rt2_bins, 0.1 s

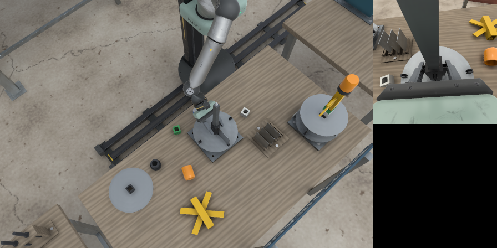R 569 -437 822, 79 -3 -62, -4 -100 0, 52. Base. Camera 959 -832 2178, -34 21 -92, 64 76 -7

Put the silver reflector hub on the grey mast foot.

0 128 128 120 128 128 128 158 128 128 128
